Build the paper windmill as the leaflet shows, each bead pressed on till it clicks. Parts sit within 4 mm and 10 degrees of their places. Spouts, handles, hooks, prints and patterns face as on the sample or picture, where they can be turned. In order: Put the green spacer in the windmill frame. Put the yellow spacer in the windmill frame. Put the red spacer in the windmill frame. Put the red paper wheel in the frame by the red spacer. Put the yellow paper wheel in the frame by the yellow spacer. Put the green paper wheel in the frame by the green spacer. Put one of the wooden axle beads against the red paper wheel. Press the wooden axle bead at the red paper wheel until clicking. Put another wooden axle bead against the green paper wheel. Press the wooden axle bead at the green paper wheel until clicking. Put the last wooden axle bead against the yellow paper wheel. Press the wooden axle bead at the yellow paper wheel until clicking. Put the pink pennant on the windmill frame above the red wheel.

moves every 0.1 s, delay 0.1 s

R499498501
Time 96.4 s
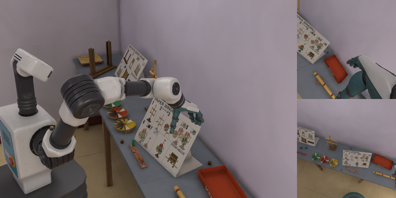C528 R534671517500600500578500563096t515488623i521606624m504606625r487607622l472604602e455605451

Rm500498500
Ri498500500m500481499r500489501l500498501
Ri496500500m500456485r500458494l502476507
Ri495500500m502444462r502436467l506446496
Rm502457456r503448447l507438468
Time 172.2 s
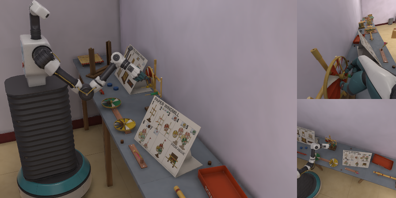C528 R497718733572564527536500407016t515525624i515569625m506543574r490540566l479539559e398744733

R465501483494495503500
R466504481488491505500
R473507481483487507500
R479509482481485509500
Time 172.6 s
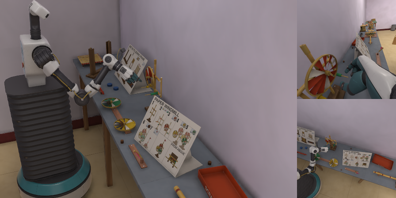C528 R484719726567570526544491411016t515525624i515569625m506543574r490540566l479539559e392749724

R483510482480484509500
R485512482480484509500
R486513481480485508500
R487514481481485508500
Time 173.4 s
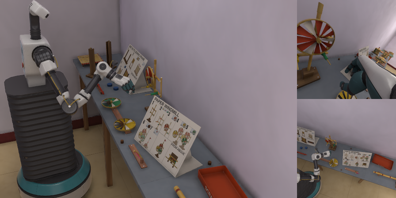C528 R472732710539592503581468451016t515525624i515569625m506543574r490540566l479539559e381747688

R492518484481485508500
R492519484481484509500
R492520484481484509500
R493520485481485508500
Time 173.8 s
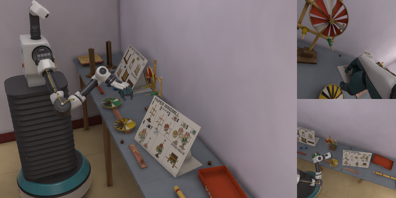C528 R469741702528595485593469479016t515525624i515569625m506543574r490540566l479539559e375738671

R493522486480485508500
R494523488480485508500
R495524488481485508500
R495525489481484509500
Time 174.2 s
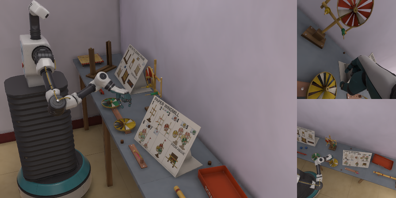C528 R466750695523591464597478507016t515525624i515569625m506543574r490540566l479539559e371729661

R495527490481484509500
R496529493482486508500
R496531494484488506500
R498526497490492504500
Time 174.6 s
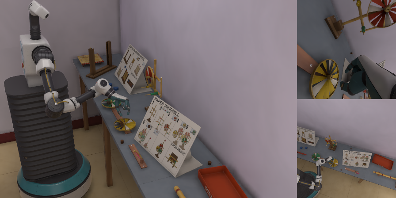C528 R464762690521582447595495531016t515525624i515569625m506543574r490540566l479539559e366734663

R499520499495496502500
R499510501
R499503501
hold
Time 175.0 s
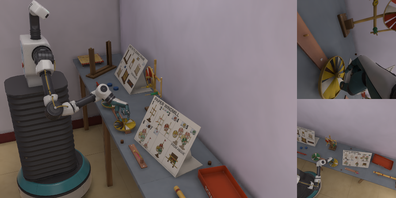C528 R464769689522579442593500536016t515525624i515569625m506543574r490540566l479539559e363742669

hold
hold
hold
hold
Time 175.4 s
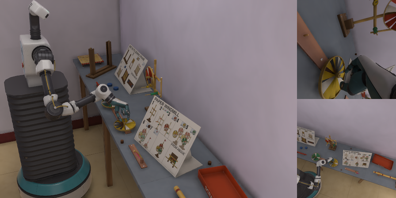C528 R464769689522579442593500536016t515525624i515569625m506543574r490540566l479539559e363742669

R500498501
R501498501
hold
hold
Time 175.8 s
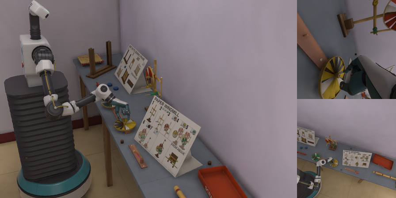C528 R464769689522579443593500536016t515525624i515569625m506543574r490540566l479539559e363742669

hold
hold
hold
hold
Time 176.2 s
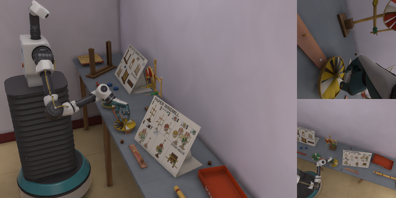C528 R464769689522579443593500536016t515525624i515569625m506543574r490540566l479539559e363743669

hold
hold
hold
hold
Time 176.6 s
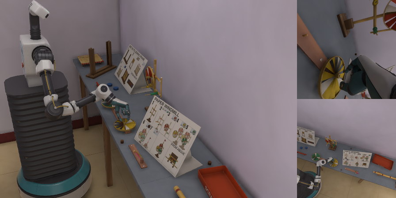C528 R464769689522579443593500536016t515525624i515569625m506543574r490540566l479539559e363743669

R499504501499499499500t500501500
R498510502t500503500i500496500
R498514501t500505499i500496499m500500499
R499512501t500503500i500497500m499500500
